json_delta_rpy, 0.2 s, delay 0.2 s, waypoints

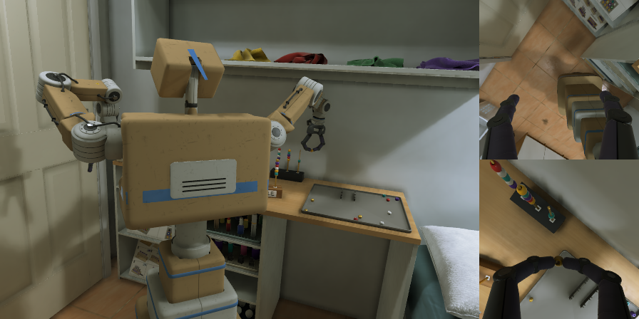R 351 -710 174, 19 -3 -98, -13 -99 0, 10, tips 0 -14 130, 0 12 130. L 409 216 137, 0 0 -100, 0 -100 0, 126, tips 0 75 146, 0 -74 147. Base. Camera -936 276 521, 88 -41 -25, -41 -91 5

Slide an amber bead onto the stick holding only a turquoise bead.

{"right": {"position": {"x": 62.4, "y": 4.4, "z": 6.9}, "rotation": {"roll": 0.2, "pitch": -0.5, "yaw": 9.4}, "grip": 0.00, "thumb": {"thumb_x": 0.0, "thumb_y": 3.8, "thumb_z": -2.3}, "index": {"index_x": 0.0, "index_y": -6.4, "index_z": -3.5}}, "left": {"position": {"x": 0.1, "y": 0.1, "z": -0.1}, "rotation": {"roll": -0.1, "pitch": 0.0, "yaw": 0.0}}, "base": {"forward": 0.2, "left": 0.1, "turn_left": 0.0}}
